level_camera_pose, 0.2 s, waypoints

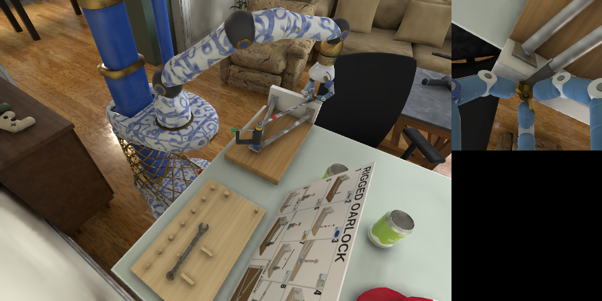R 356 519 765, -1 100 0, -84 -1 54, 19, tips 0 -20 132, 14 8 131, -15 8 132. Base. Camera 1407, 1 74 67, 100 -2 0
R589630441499600500416499554019t500500500i500500500m500500500 B500500500

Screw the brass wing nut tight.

R589630441499600500421499561006t500506499i494496498m508496497
